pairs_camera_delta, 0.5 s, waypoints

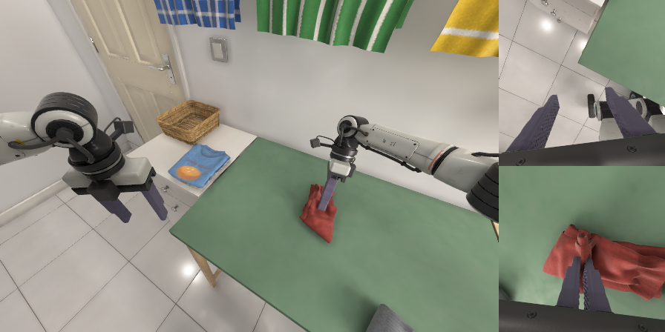R 240 129 599, -17 91 38, 38 -29 88, 7. L -253 118 439, 0 71 71, 100 -5 5, 76. Base. Head 0 45. Camera 1342, 0 -71 -71

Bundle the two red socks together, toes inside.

R: position x=+1 y=+5 z=+7 rotation rx=-1.5 ry=-2.5 rz=-1.8 grip=-2 | L: position x=+0 y=+0 z=+0 | head pan=-0.1 tilt=-0.1
